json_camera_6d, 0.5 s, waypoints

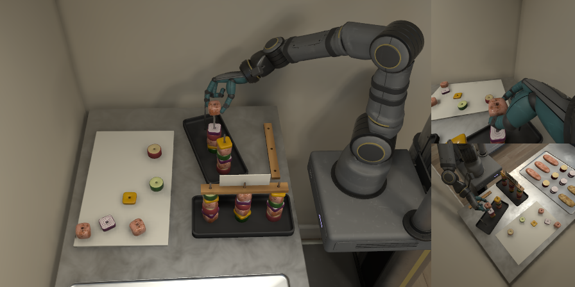R -2 -100 1263, -36 92 16, -86 -39 34, 20, tips 13 16 105, 13 60 105, 5 37 53. Base. Camera 1055, 1 -66 -75
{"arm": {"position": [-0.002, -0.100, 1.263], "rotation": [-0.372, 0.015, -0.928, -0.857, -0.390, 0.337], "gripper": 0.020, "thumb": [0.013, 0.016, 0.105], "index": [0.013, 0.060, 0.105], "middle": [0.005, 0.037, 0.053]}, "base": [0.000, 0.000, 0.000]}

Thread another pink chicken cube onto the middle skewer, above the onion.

{"arm": {"position": [-0.003, -0.094, 1.270], "rotation": [-0.372, 0.015, -0.928, -0.857, -0.390, 0.337], "gripper": 0.005, "thumb": [0.013, 0.029, 0.102], "index": [0.014, 0.047, 0.102], "middle": [0.005, 0.037, 0.053]}, "base": [0.000, 0.000, 0.000]}
